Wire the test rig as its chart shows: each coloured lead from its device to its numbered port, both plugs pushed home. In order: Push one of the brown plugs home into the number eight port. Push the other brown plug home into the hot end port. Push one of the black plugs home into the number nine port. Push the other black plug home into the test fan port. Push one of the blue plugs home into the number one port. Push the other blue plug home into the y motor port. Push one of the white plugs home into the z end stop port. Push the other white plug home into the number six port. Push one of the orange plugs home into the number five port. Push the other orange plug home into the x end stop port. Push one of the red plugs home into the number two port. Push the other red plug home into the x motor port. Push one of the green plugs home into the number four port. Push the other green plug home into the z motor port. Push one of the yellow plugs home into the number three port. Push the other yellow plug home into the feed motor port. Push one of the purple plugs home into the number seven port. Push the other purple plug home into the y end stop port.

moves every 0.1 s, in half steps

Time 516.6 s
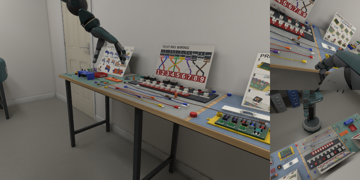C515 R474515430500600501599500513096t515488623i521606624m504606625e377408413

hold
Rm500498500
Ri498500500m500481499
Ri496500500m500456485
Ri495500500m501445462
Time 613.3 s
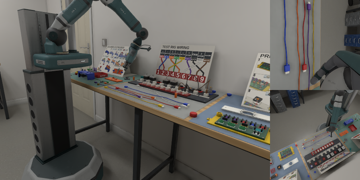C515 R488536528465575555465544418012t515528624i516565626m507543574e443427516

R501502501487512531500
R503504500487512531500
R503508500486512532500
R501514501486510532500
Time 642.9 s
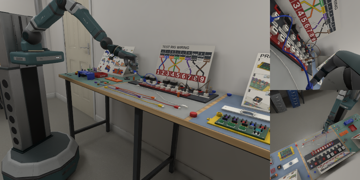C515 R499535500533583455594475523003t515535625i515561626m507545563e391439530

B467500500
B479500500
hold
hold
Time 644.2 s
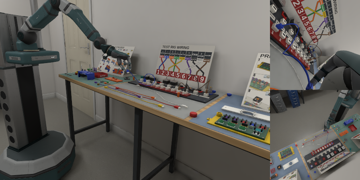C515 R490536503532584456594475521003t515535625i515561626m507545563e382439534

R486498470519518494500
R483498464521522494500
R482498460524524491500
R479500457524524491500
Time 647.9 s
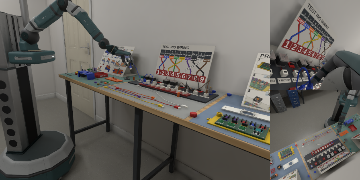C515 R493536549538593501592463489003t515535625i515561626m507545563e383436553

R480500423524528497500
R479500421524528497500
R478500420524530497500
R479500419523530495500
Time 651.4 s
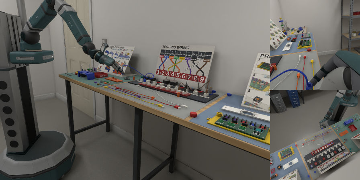C515 R484536497569567527539497408003t514535625i515561626m507545563e380439532

B499500574
R501498501500500500500 B499500575
R500498500 B500500572
B500500565
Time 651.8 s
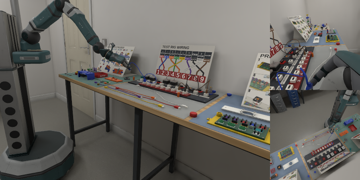C515 R492536536562567541557497418003t514535625i515561626m507545563e383439549

B500500554
R499500499 B500500540
B500500524
R501500499
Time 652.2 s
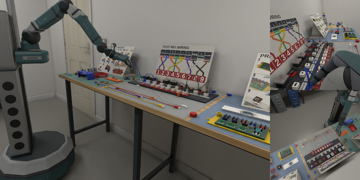C515 R493536560557567548567497426003t514535625i515561626m507545563e383439559

R502500496
R500500497t502509497
hold
hold
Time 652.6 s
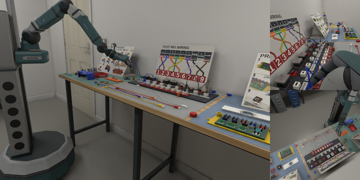C515 R493536560557567548567497426003t515535624i515561626m507545563e383439559

R523500498
R550500495
R575500493
R588500492
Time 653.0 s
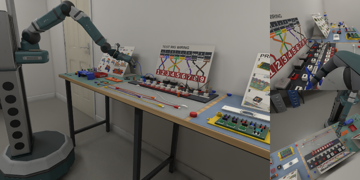C515 R502536559557567548567497426003t515535624i515561626m507545563e387444558

R595508491t502510497i502490497
R594520490t502512496i502488496
R578538490t501514496i502486496m500500499
R558550492t501515495i502485495
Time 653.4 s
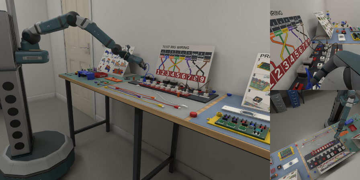C515 R520540558556567548567497426003t515535624i515561626m507545563e395461558

R537552493t502517494i503484494
R521544494i503483494
R510526496t502515495i502486495
Rt502510497i501491497
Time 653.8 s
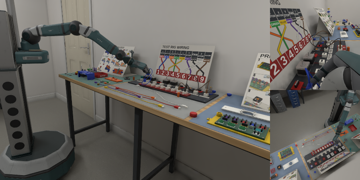C515 R526549557556567548567497426002t515535624i516561626m507545562e398474558

Rt501508498i501492498
R499498499
R499502501
R499514514497496500500
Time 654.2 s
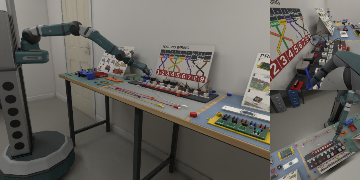C515 R526549557557567548567497426003t515535625i515561626m507545562e398474558

R500526527494494497500
R503534524494494497500
R501536513
R500524503
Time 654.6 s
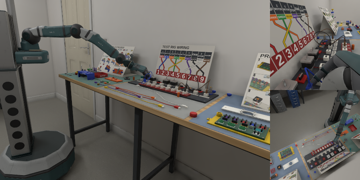C515 R526555562556568548570494428003t515535625i515561626m507545562e399479559

hold
hold
hold
R500500500499498501500
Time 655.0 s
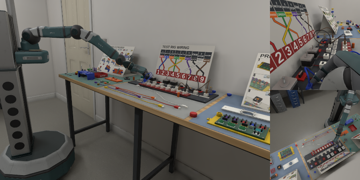C515 R526556562556568548570494428003t515535625i515561626m507545562e399480559

R501502501
R501504501499498501500
R499508501499498501500
R499508501
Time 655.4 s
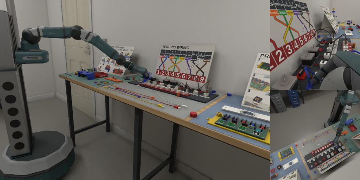C515 R526557562555569548570493429003t515535625i515561626m507545562e399481559

R499510501
hold
Rt500509497i501491497
Rt501511496i502489496
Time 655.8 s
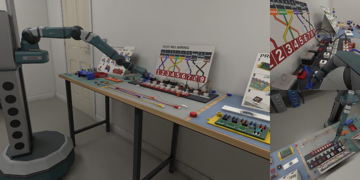C515 R526558562555569548570493429003t516535624i515561626m507545562e399482559

Rt500512496i502487496
Rt501516494i503483494
R503508503t502524490i504475490m500500501
R504510507t502526489i505473488
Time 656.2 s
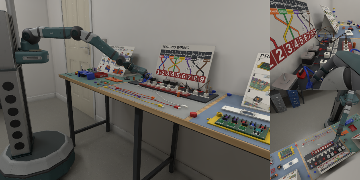C515 R526558562555569548570493429001t516537624i519561626m507545563e399482559

R504512507
R501512504
R497514500m500500499
R493516498
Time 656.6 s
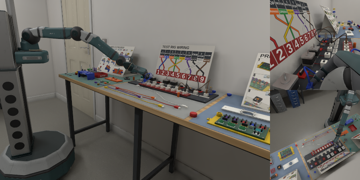C515 R526558562555568548570493429001t515537624i515561626m507545563e399483560

R493516498
R496518501
R503518506
R504518510
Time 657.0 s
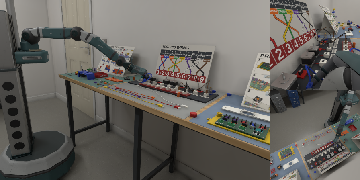C515 R526559562555568548570492429001t516537624i515561625m507545562e399483559

R504520510500498503500
R501520507
R496520501500500503500
R493522498
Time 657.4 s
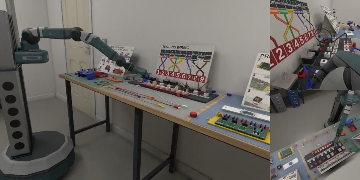C515 R526559562555568548570492429001t516537624i515561625m507545562e400484560

R494522500
R496522504
R497522506
R500524506
hold
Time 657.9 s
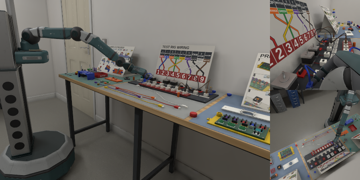C515 R526559562556568548570492429001t516537624i515561625m507545562e400484559

R500522506
R500516506
R503510506
R503508506
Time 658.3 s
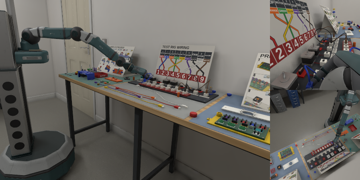C515 R526559562555568548570492429001t516537624i515561625m507545562e400483560

R501510504
hold
hold
R503512506t501528487i506469485
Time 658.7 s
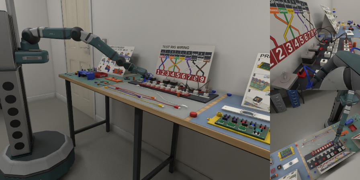C515 R526559562555569548571492430001t516537624i515561625m507545562e400483560

R504512507t501529486
R504512507i506468484
R503514506
R496514501
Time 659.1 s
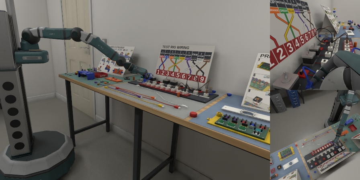C515 R527559563555569548571493430001t515537624i516561626m507545562e400484560

R492514497
hold
R497514500
R503514506
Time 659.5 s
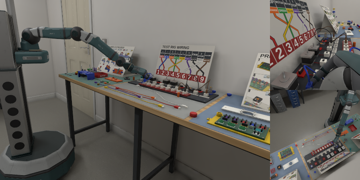C515 R526559562555569548570492429001t516537624i516561626m507545562e400483559

R507514510
R505514512
hold
R497516500
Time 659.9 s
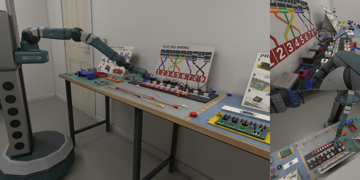C515 R527559563555568548571493430001t515537624i516561626m507545562e400484560

R492516497
hold
hold
R503514506
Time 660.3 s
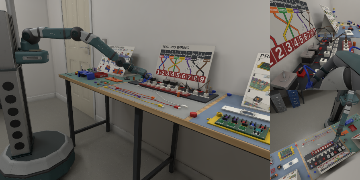C515 R526560562555568548570492429001t516537624i516561626m507545562e400483559

R507514510
hold
hold
R498516504
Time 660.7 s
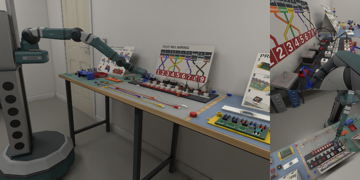C515 R527560563555569548571493430001t515537624i516561625m507545562e400485560

R497516503
hold
R500514503
R501508504
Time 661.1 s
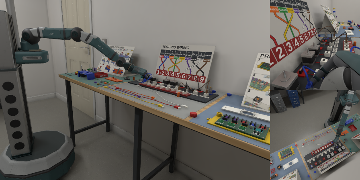C515 R526560562555569548571492429001t515537624i517561626m507545562e400484560

R503502503
R503500503
hold
Rt503530486
hold
Rt503523491i504475490
Rt501508498i501491498
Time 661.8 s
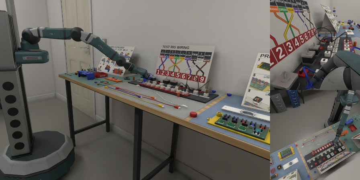C515 R526559562554569548571493430001t514536624i515561625m507545562e400484560

Rt500499500i501501500
Rt500497500i501503500
Rt500496500i500505500
R501500501t500493500i499505500m500499505
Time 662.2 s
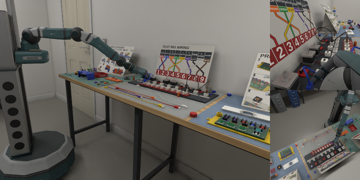C515 R527560563554569548571493430007t514533624i516564626m507545562e400484560

R499494499m500499506
R488476490t501496500i500500499m500500506
R477456481500502500500t501499500m500500503
R473432476500504500500i500498500m499500502
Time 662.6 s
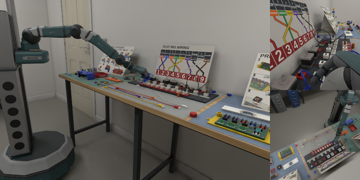C515 R524555561555569547570493429013t515528624i516567625m507544569e399477559

R474424478m499500502
R479428484500502500500m500500502
R485446489m500500502
R493470495m500500502
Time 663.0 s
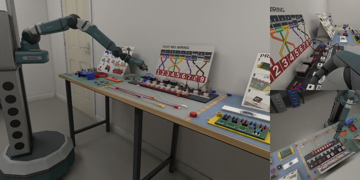C515 R520542557556569546569493428012t515528624i516566626m506544571e395462558

Rm500500502
R501498501500500500500m500500502
Rm500500502
R500500500
hold
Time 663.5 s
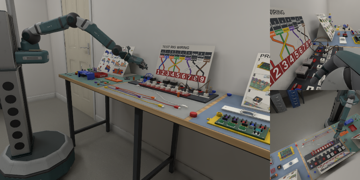C515 R520540557556569546569493428012t515528624i516566626m506543574e395461558

R506514503t500503500i500496499
R512534510500498500500t501512497i501487496m500500498
R519552518t500504499i500495499m499500500
R525556521500496500500t501512496i502489496m500500498
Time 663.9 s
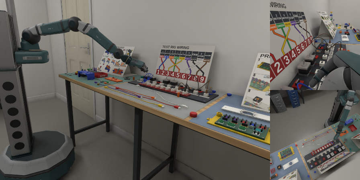C515 R523547559555569547570493428001t516535623i516557624m506543573e397467558

R525548521t500499501i500502501m500500501
R522536518500498500500t501507498i501494498m500500498
R517522512500498500500t499492503i498509503m500500502
hold
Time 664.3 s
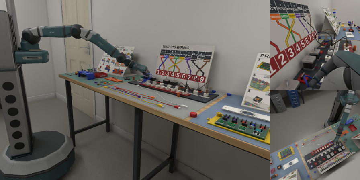C515 R527554563554569548571493430000t516536623i516558624m506543573e399479560

R501502501
hold
hold
Rt500507500i500496500
Rt500507500
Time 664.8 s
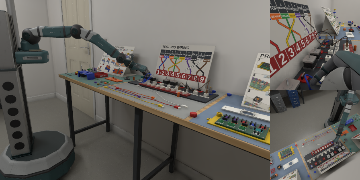C515 R527554563554569548571493430006t515532625i515562625m506544574e399479560

Ri500495500
Rt500506500i501495500
Rt500505500i501495500
Rt500505500i501495500
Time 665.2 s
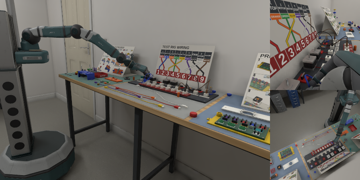C515 R527554563554569548571493430000t515540625i516556626m506544574e399479560

R500504500t500507500i501495500
R501514499i501494499
R499524499i501493498
R496532498t500508497i501491497
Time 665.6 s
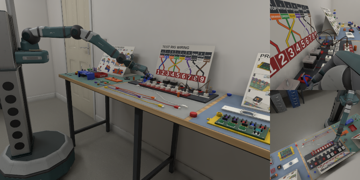C515 R527554563555569548571492430000t516541626i517555627m506544574e399481560

R493540498t500512496i501487496m500500498
R492546500t500516494i502483494m500500497
R490552501t500516495m500500497
R489558500m500500497
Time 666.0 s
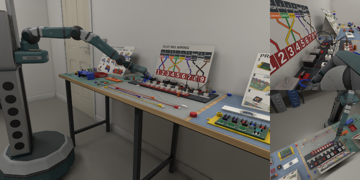C515 R526556563556568548571491430000t516542626i517554626m506544572e399482560

R489562500m500500497
R490562501m500500497
R493554501m500500497
R497540500m500500497
